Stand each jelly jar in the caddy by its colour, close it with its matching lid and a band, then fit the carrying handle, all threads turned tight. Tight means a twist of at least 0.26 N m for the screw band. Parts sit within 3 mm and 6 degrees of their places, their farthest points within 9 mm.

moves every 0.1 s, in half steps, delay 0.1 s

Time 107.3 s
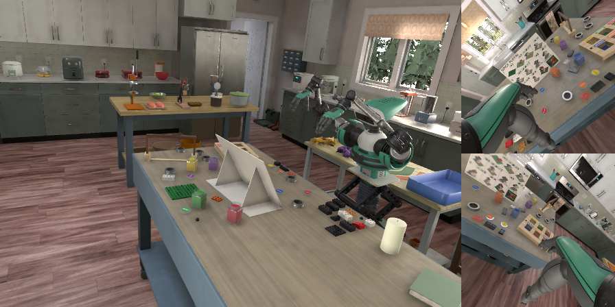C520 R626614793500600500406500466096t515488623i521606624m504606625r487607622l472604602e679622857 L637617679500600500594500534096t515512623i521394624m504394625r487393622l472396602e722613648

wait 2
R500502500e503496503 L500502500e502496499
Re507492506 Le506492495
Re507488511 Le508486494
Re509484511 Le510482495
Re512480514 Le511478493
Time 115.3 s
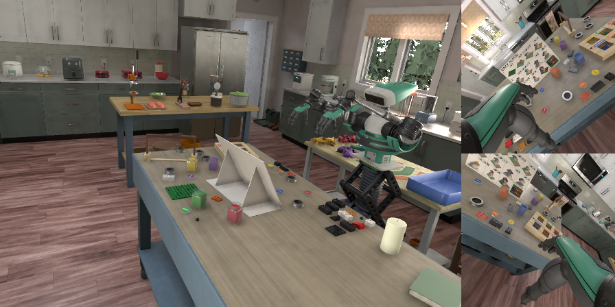C520 R625635783500600500406500466096t515488623i521606624m504606625r487607622l472604602e682619863 L637617679499600500594500534096t515512623i522395624m505394625r487412622l473405606e730596644

Lr504534448l506547454
Ll503519458
Ll500500480
Lr500499497l501500496
Lr500500499l501500498
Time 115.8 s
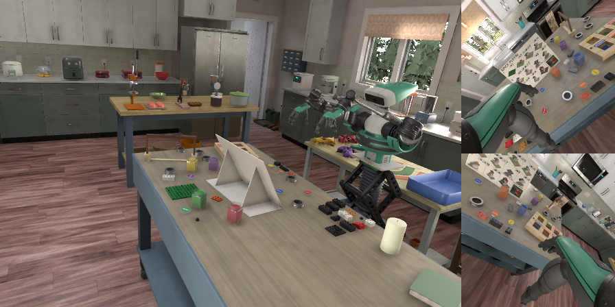C520 R625635783500600500406500466096t515488623i521606624m504606625r487607622l472604602e682619863 L637616679499600500594500534096t515512623i523394624m506394625r490460567l479462563e730596644

Ri501500500r500495501 Lr500500499
Rm501500500r500472499l501485506 Ll500499497
Ri502500500m502500500r501440477l505454502 Ll500500499
Rr502442452l507437477 Ll500500499
Rr505467448l506453454
Rr503492468l504481458
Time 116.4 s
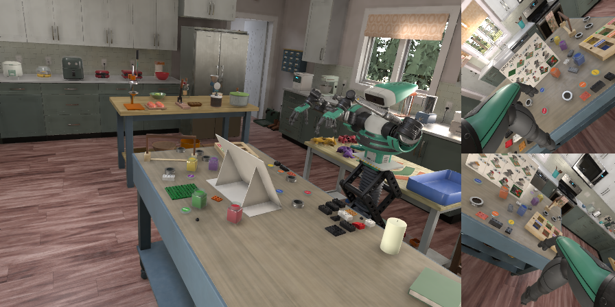C520 R625635783500600500406500466096t515488623i523606624m506606625r490542587l477546594e682619863 L637616679499600500594500534096t515512623i523394624m506394625r490460566l479461560e730596644

Rr500499492l500500480
Rr500500498l500502494
Rr499500498l501501497 L507504496
L520512487
Rr500500498 L536524475
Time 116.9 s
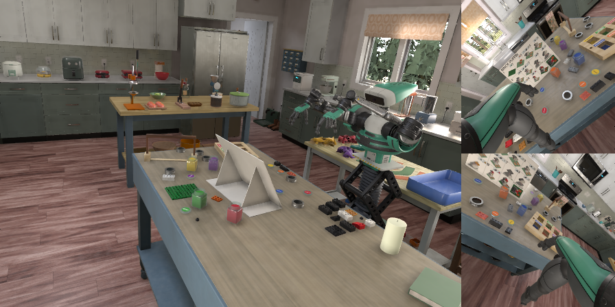C520 R625635783500600500406500466096t515488623i523606624m506606625r490540567l479539560e682619863 L638617678499600500594500534096t515512623i523394624m506394625r490460566l479461560e730597643

L555536462
L570546454
L575550449501500498500
L575550449
L575550449
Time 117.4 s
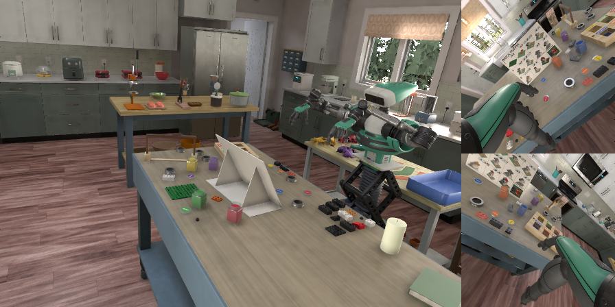C520 R625635783500600500406500466096t515488623i523606624m506606625r490540566l479539560e682619863 L653628667499600500594501534096t515512623i523394624m506394625r490460566l479461560e745604634

L573554451
L567560455
L554564464
L533558479
L515544490
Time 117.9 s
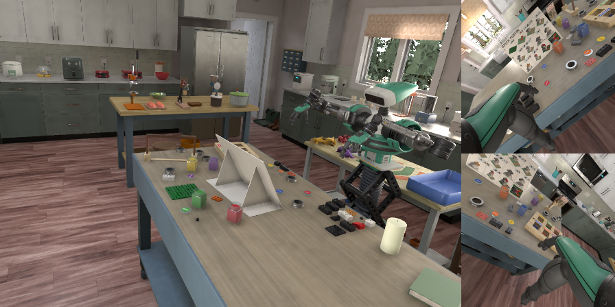C520 R625635783500600500406500466096t515488623i523606624m506606625r490540566l479539560e682619863 L670643656500600500594500534096t515512623i523394624m506394625r490460566l479461560e767615629

L503524497
hold
hold
hold
B501499500
B504495501
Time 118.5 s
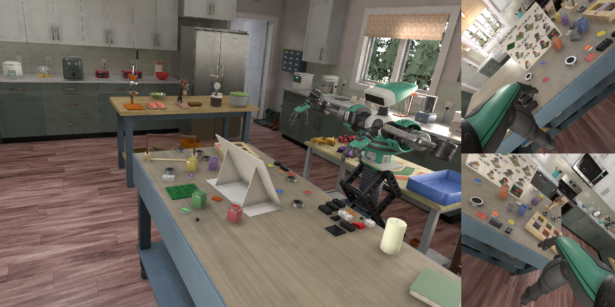C520 R625635783500600500406500466096t515488623i523606624m506606625r490540566l479539560e682619863 L671647656500600500594500534096t515512623i523394624m506394625r490460566l479461560e770617629

B509488502
L497500503 B516480503
B522473504
B527467506
B532461507
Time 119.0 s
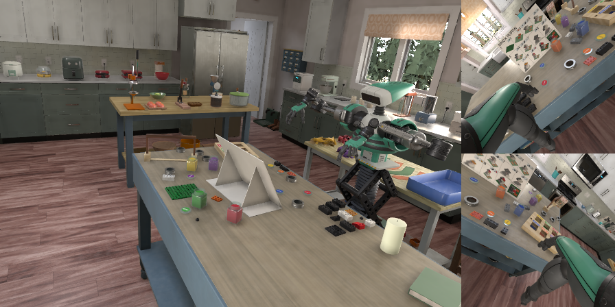C520 R618634786499600500406499466096t515488623i523606624m506606625r490540566l479539560e673618868 L665647659499600500594500535096t515512623i523394624m506394625r490460566l479461560e764617634

B536456508
B540451508
B542448509
B544445509
B545444510
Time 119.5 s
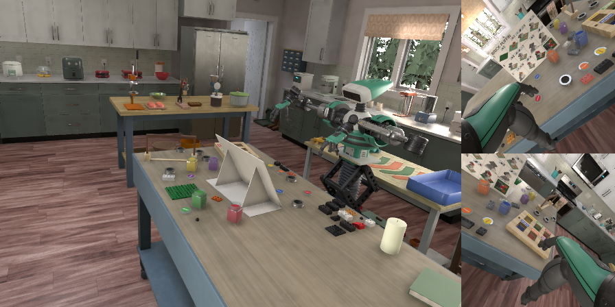C520 R591634798500600500407500463096t515488623i523606624m506606625r490540566l479539560e645619880 L641647672500600500593500537096t515512623i523394624m506394625r490460566l479461560e742617650

B546443510
B546444510
B545445509
B543448509
B540451508
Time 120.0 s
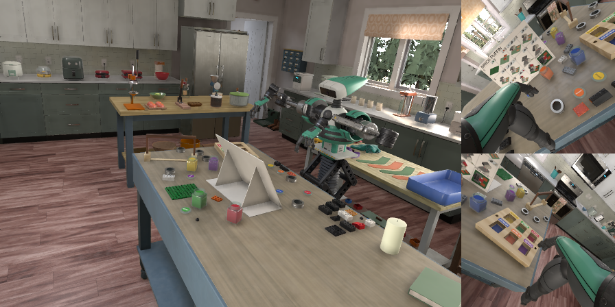C520 R557635811500600500408500460096t515488623i523606624m506606625r490540566l479539560e608619896 L612647688500600500591500541096t515512623i523394624m506394625r490460566l479461560e713617668

B536455508
B532460507
B528466506
B523473504
B517479503
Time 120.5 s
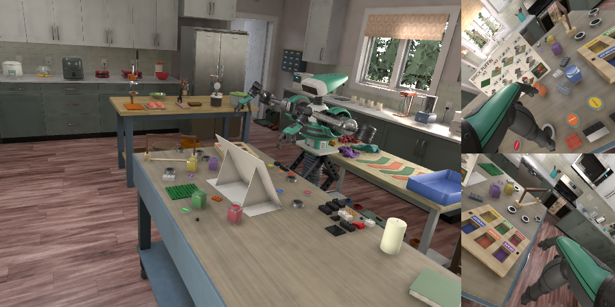C520 R531635821500600500410500457096t515488623i523606624m506606625r490540566l479539560e580619906 L589647699500600500590500543096t515512623i523394624m506394625r490460566l479461560e691617682

B510487502
B505494501
hold
hold
hold
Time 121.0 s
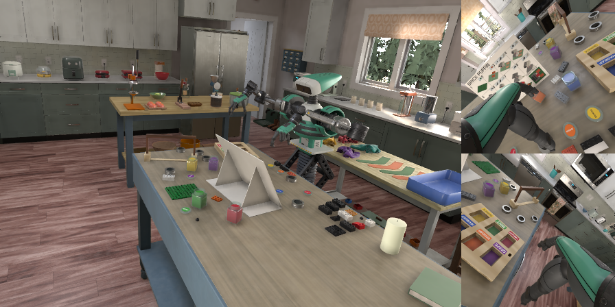C520 R524635823500600500410500457096t515488623i523606624m506606625r490540566l479539560e572619909 L583647702500600500590500543096t515512623i523394624m506394625r490460566l479461560e685617685

hold
hold
hold
hold
hold
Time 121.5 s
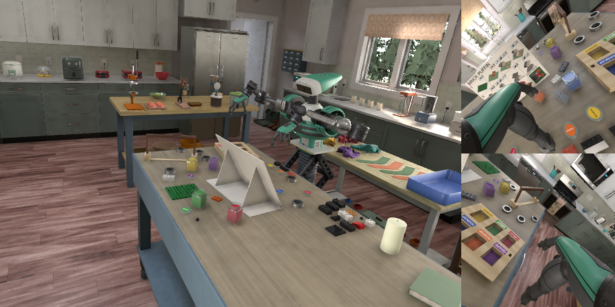C520 R524635823500600500410500457096t515488623i523606624m506606625r490540566l479539560e572619909 L583647702500600500590500543096t515512623i523394624m506394625r490460566l479461560e685617685

E501501
E516509
E544524
E574540
E590549
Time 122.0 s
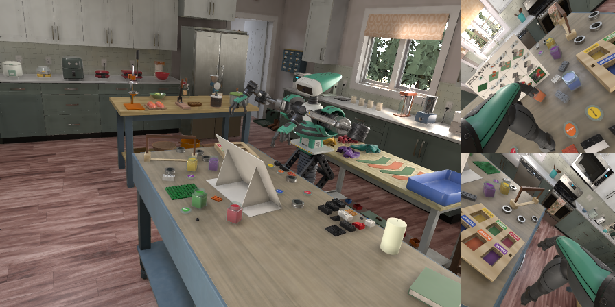C520 R524635823500600500410500457096t515488623i523606624m506606625r490540566l479539560e572619909 L583647701500600500590500543096t515512623i523394624m506394625r490460566l479461560e685617685

E584546
E558531
hold
hold
hold
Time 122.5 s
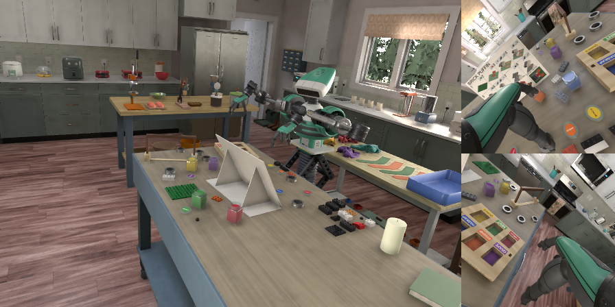C520 R524635823500600500410500457096t515488623i523606624m506606625r490540566l479539560e572619909 L583647701500600500590500543096t515512623i523394624m506394625r490460566l479461560e685617685

hold
hold
hold
L480506508t500497501i501506501m500503500
L455514517500502500500t500492501i501511501m500508500
L427522530t500488501i500513501m500512500
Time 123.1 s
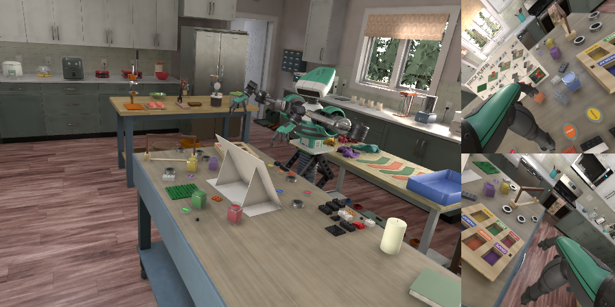C520 R524634823500600500410500457096t515488623i523606624m506606625r490540566l479539560e572619909 L581648703500600500590500543096t515511623i524398625m506396625r490460566l479461560e683617685

L408526536500504500500t500489500i500505500m500511500
L398530540t500496500i500503500m500505500
L399532538499504501500t500495501i500503500m500502500
L407540537499504501500t500499500i500502500m500502500e406500516
L418548532e421504518
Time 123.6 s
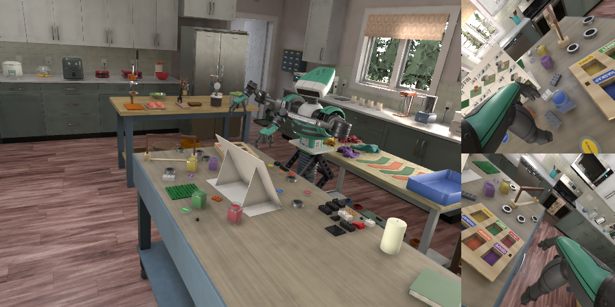C520 R524635823500600500410500457096t515488623i523606624m506606625r490540566l479539560e572619909 L557655712501600500592499540075t515498625i524409626m506407625r490460566l479461560e660615685

L444550522500502503500e446510515
L471544510e474510507
L491528502e491508502
hold
hold
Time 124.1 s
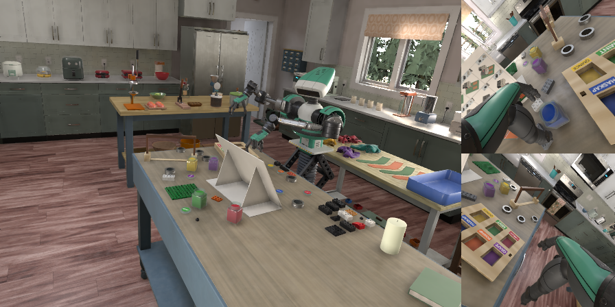C520 R524635823500600500410500457096t515488623i523606624m506606625r490540566l479539560e572619909 L547665716500600500592500539074t515498624i524409626m506409625r490460566l479461560e647617688

hold
L496514501
L490528504
L491538502
L496540501
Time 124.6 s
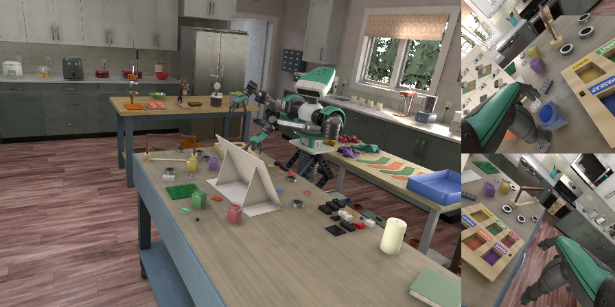C520 R524635823500600500410500457096t515488623i523606624m506606625r490540566l479539560e572618909 L545669716500600500592500539074t515498624i524409626m506409625r490460566l479461560e647618689

L500544500
L500544500t500496500i500502500m500503500
L500534500t500491500i500508500m500508500
L500522500t500487500i500511500m500512500
Lt500488500i500511500m501512500
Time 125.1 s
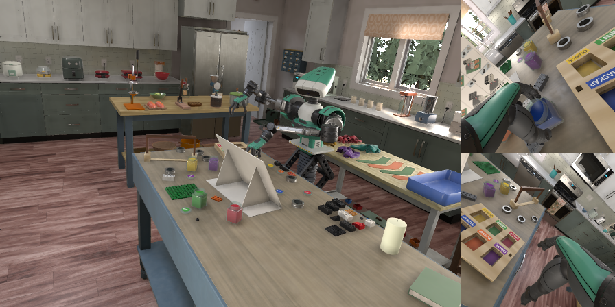C520 R524635823500600500410500457096t515488623i523606624m506606625r490540566l479539560e572618909 L545679716500600500592500539063t515492624i524414626m506414625r490460566l479461560e646622689

Lt500496500i500501500m500502500
Lt500487499i499504500m500504499r500500498l500499498
Lt502473495i499510499m500510497r500500497l501500497
L500500500t503466492i499515498m500515496r500500497l501500497
Lt503468492i499516498r500500497l501499497
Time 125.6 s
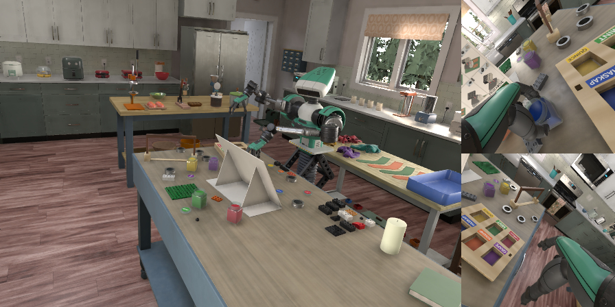C520 R524635823500600500410500457096t515488623i523606624m506606625r490540566l479539560e572618909 L545680716499600500592500539050t515484624i524419626m506419625r490460563l479461557e646623689

Lt503465490i499520496m499520495r500500497l501499497
Lr500500497
L500498500r500500497l500500498
L500482503l500500498
L500462508500502500500t502466491i498518497m500518495r500499497l500500498
